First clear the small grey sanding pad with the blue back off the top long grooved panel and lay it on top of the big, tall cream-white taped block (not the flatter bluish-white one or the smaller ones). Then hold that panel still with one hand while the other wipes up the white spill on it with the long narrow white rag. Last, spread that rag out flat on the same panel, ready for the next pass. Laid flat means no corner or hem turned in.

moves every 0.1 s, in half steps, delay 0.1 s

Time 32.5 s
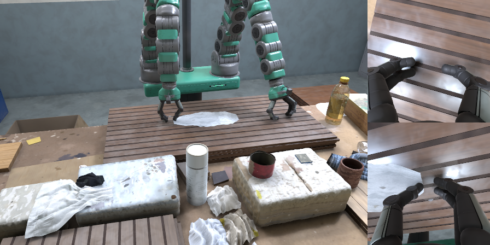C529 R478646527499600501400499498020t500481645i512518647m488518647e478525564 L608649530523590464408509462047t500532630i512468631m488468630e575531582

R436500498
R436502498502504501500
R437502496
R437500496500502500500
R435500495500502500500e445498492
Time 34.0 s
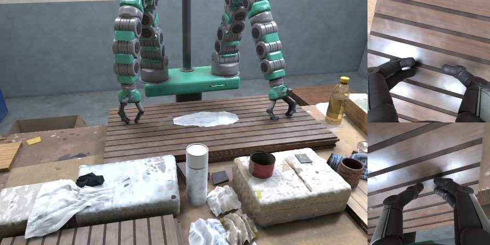C529 R439646524499600500400499505020t500481645i512518647m488518647e448525560 L608649530523590464408509462047t500533630i512468631m488468630e575532582

R540482501500496500500
R564474502500492500500
R583470504500492500500
R597476503500490500500
R604484503500490500500
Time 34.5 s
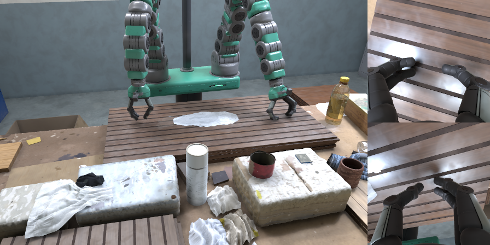C529 R455640525498600500400498500020t500481645i512518647m488518647e464521564 L608649530523590464408509462047t500532630i512468631m488468630e575532582

R606492504501490498500
R606496504501490498500 Lt500501502
R606500504501490498500
R600502505501490498500
R580512505501492498500
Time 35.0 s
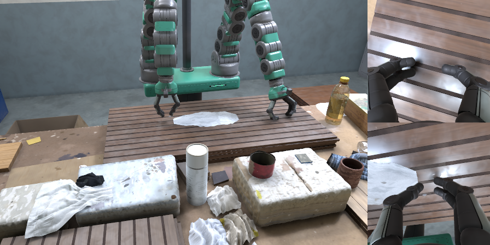C529 R481639526498600500400498491020t500481645i512518647m488518647e481521567 L608649530523590464408509462047t500532630i512468631m488468630e575532582

R558522505500494497500
R530530501
R510532500
R502526501500500500500
R497514500 Lt500502502
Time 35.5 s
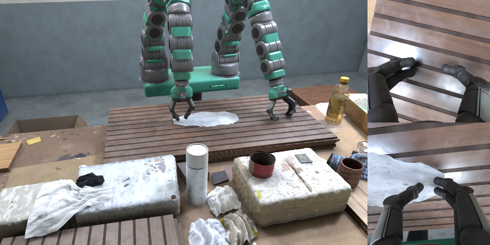C529 R494645526499600500401499486020t500481645i512518647m488518647e491527566 L608649530523590464408509462047t500532630i512468631m488468630e575532582

R482506501500504500500
R462504503500508500500
R448504505500510500500
R439504506499510502500
R437504506499512502500i500501500
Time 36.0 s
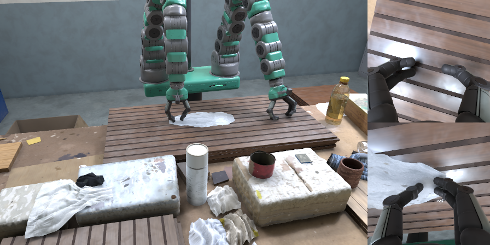C529 R486646527499600500400499492020t500480645i512517646m488518646e484526565 L608649530523590464408509462047t500532630i512468631m488468630e575531582

R438504505500512500500
R436504503502510501500
R436504503500510503500 Lt500502501
R436504503500510503500
R436502503500508503500e452498493
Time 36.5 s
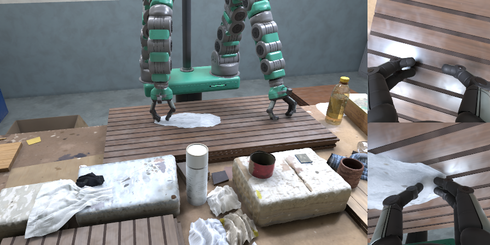C529 R470646528499600500400499502020t500480645i512518646m488517646e472524564 L608649530523590464408509462048t500533630i512468631m488468630e575532582

R436502501e449498493
R437504499502502501500e452500493 Lt500501502
R437502499502502501500
R437502496500502503500t500502500
R437504496499504502500
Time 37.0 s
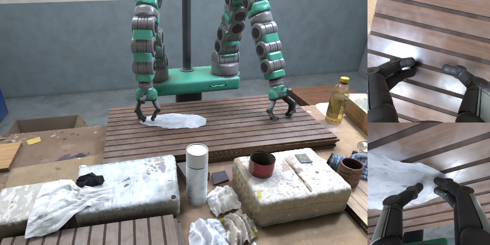C529 R455646528499600501400499505020t500480645i512518646m488518646e461524563 L608649530523590464408509462048t500533630i512468631m488468630e575532582

R438502497 Lt500500502
R446502498
R457504497500502503500
R474502497
R490502500
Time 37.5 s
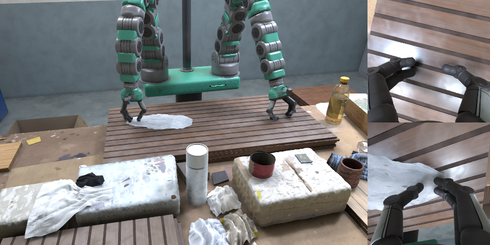C529 R441646527499600500400499508020t500481645i512518646m488518646e450524562 L608649530523590464408509462048t500533630i512468631m488468630e575531582

hold
hold
R499482502494502501500 L502488501
R496458502488504503500t500498500i500503500m500503500 L503466502500500500500
R486432499479508504500t500491500i500508500m500509500 L503436500498502503500t500500499
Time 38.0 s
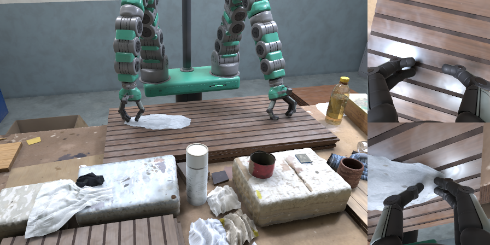C529 R439643527499600497400499509019t500482645i512518646m488518647e450521566 L608647530523590464408509462048t500533631i512468631m488468630e575529584

R474412497473512505500t500485500i500514500m500514500 L503414500498504503500t500502501i500497504m500497505
R458408495471514505500t500482500i500517500m500517500 L501400498499504504500t500505507i500491512m500493511
R445410492471514505500t500481500i500519500m500519500 L500396497498502506500t500513514i500487515m500487515
R441416491471512505500t500481500i500519500m500519500 L498402499498502506500t500515513i500488511m500488511
R443422491472512506500t500482500i500518500m500518500 L497408500498502506500t500514508i500487506m500486507
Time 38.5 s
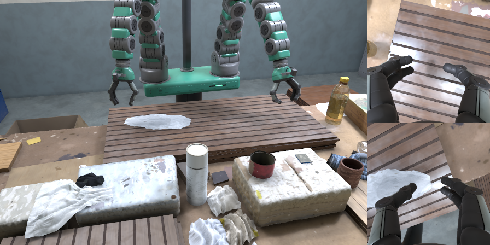C529 R430623525494597475402498519054t500464646i512535647m488535647e448509584 L608625530519590462407504464061t500538638i512460641m488461640e576516595

R457442494479510504500 L497430500499502504500t500509502
R470460497485506503500 L498454499500502503500
R484480498 L500476497t500503499i500498500
L500492500t500501500
hold
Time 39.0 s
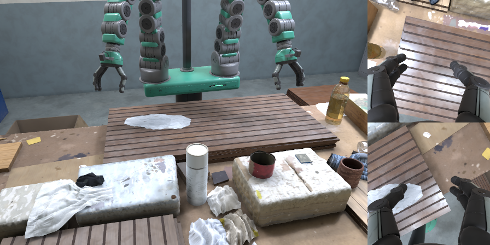C529 R420608523488591459404499526089t500446646i512552647m488552647e445504596 L608609530516590460406501466090t500554645i512447647m488446647e576507603

hold
hold
hold
hold
hold
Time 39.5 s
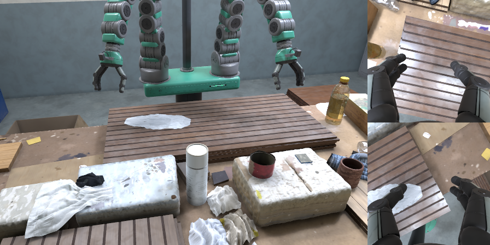C529 R420608523488591460404499526089t500446646i512552647m488552647e445504596 L608609530516591460406501466090t500554646i512447647m488446647e576507603

hold
hold
hold
hold
hold
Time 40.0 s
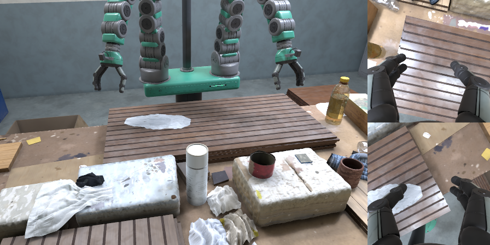C529 R420608523488591460404499526089t500446646i512552647m488552647e445504596 L608609530516591460406501466090t500554646i512447647m488446647e576507603

hold
hold
hold
hold
hold
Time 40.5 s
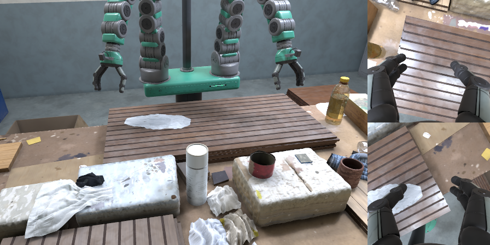C529 R420608523488591460404499526089t500446646i512552647m488552647e445504596 L608609530516591460406501466090t500554646i512447647m488446647e576507603

done
